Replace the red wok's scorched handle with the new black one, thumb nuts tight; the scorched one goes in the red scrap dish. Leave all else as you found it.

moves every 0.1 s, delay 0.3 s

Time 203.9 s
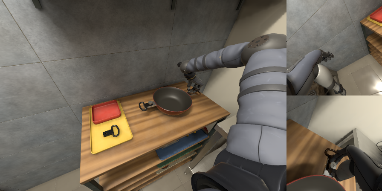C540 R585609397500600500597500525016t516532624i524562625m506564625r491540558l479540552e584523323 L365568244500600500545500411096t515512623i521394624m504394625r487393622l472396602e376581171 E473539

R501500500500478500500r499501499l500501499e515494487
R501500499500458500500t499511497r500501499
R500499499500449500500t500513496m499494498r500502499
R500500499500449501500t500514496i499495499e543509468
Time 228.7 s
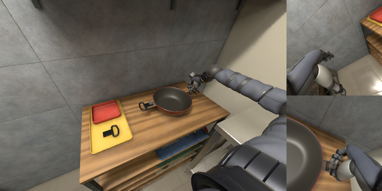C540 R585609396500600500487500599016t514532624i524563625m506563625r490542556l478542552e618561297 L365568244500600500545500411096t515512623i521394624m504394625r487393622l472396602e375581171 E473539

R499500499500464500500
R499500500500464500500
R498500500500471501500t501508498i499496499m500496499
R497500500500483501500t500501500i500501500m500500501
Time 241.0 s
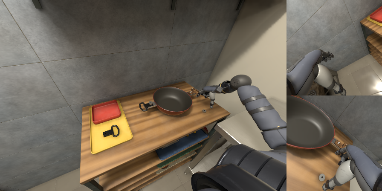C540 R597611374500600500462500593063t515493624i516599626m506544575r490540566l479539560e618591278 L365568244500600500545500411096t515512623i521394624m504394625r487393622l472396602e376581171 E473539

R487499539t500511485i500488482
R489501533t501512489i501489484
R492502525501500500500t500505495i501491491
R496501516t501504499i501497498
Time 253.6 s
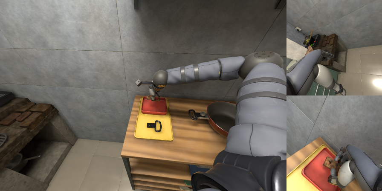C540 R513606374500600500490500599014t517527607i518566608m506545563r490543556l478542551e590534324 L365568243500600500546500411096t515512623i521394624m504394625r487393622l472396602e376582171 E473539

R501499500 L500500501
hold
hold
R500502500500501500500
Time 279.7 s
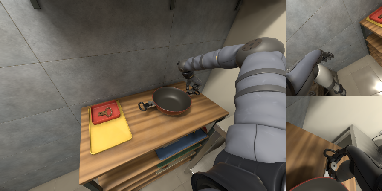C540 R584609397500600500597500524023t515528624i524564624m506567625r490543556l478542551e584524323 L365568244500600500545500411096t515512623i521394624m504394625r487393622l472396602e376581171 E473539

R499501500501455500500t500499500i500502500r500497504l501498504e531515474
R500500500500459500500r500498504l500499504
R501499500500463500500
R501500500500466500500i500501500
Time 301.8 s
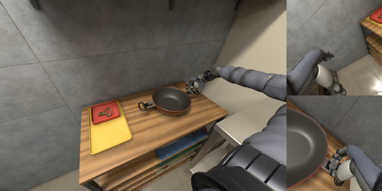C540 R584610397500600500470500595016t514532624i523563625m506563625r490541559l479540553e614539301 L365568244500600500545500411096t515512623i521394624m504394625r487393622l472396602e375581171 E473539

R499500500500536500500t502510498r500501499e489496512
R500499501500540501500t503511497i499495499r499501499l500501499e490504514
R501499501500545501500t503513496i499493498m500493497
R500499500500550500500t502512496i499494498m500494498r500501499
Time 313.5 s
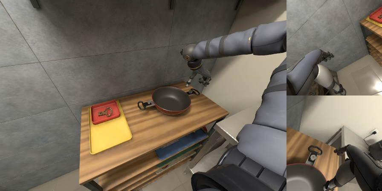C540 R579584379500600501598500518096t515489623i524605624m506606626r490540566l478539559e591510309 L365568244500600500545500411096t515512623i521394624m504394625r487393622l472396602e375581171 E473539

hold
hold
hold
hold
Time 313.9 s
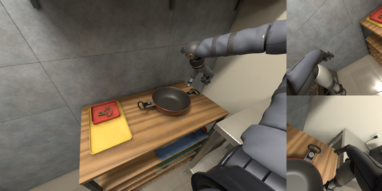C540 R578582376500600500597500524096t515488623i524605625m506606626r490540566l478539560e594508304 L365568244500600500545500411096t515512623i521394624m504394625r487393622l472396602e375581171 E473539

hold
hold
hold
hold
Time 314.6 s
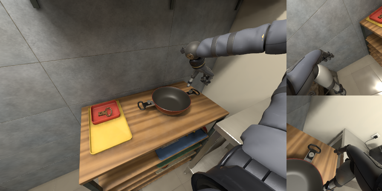C540 R578582376500600500597500524096t515488623i524605625m506606626r490540566l478539560e594508304 L365568244500600500545500411096t515512623i521394624m504394625r487393622l472396602e375581171 E473539

done
